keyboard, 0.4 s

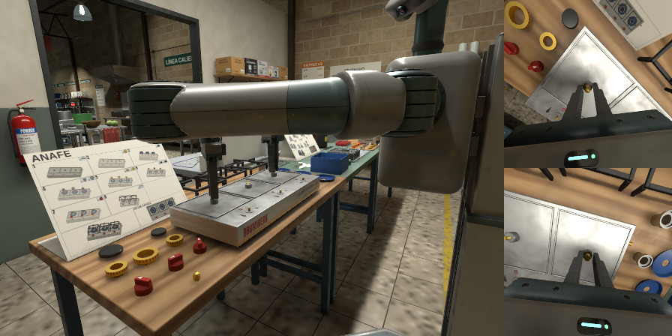R 85 272 1135, 1 100 0, 49 0 87, 24. L -130 272 822, 0 100 1, -28 -1 96, 24. Base. Camera 375, -1 23 97, 100 3 0

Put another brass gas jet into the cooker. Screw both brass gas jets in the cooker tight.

R> q48 L> q48
